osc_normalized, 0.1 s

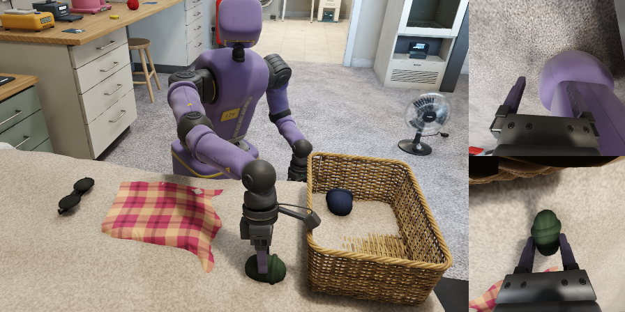R 599 -257 608, 24 -5 -97, 69 -70 20, 37. L 251 195 383, 0 0 -100, 0 -100 0, 68. Camera 978 -605 1148, -70 50 -51, 57 82 2

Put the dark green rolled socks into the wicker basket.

[0.000, 0.000, 0.000, 0.000, 0.000, 0.000, 0.16, 0.000, 0.000, 0.000, 0.000, 0.000, 0.000, -1.00]
